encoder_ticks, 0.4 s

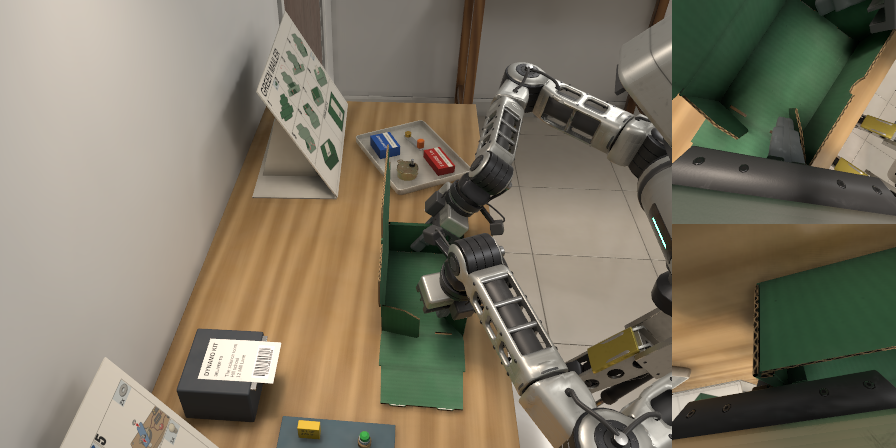R joints 103 36 -99 115 -116 79 -97, 493 -106 886, 57 0 -82, 0 100 0, 9. L joints 89 41 -76 106 -86 80 -4, 450 82 902, 14 -36 -92, -94 -35 0, 0. Torso joints 276. Base. Camera 523 795 1688, 11 -76 -64, -99 -12 -3
3217,2461,923,3361,732,2942,942,9,3060,2515,1182,3256,1073,2963,2004,0,276,0,0,2048

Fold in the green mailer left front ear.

3213,2462,920,3362,725,2936,941,0,3063,2495,1179,3273,1071,2968,2019,1,275,0,0,2048
